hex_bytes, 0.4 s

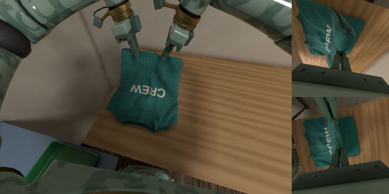R 69 222 349, -29 95 13, 24 -6 97, 6. L -34 222 376, 29 96 -1, 24 -6 97, 5. Base. Head 9 54. Camera 448, 0 81 58, 100 0 0

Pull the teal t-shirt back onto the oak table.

8B669A5DB7C68077E7F877606945D77D880780DF78800800800800800
